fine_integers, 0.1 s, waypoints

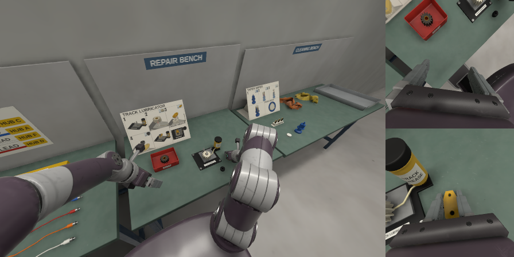R 414 -478 21, 66 -20 -72, -28 -96 1, 33. L 327 25 225, 19 -34 -92, -80 -59 6, 94. Base. Camera 17 -35 735, 68 -30 -67, -40 -92 0
41447,-47775,2100,27884,-4004,11134,3327,32658,2523,22481,25726,-12766,4845,9400,0,0,0

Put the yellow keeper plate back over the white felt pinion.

41692,-46938,5536,27911,-4012,11064,0,32688,2531,22471,25719,-12762,4857,9400,47,40,-3
